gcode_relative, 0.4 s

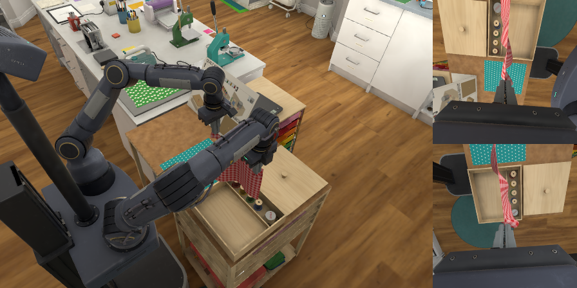R 489 -314 351, 3 1 -100, 100 0 3, 2. L 483 -96 368, 3 -1 -100, -100 0 -3, 2. Base. Camera 8 -716 1156, 41 53 -74, 79 -61 0

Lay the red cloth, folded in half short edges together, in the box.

T1 G91 G1 X1.3 Y-27.6 Z-49.5 A0.0 B0.0 C0.0 S1.1
T2 G91 G1 X4.3 Y-63.6 Z-33.8 A0.0 B0.0 C0.0 S3.8
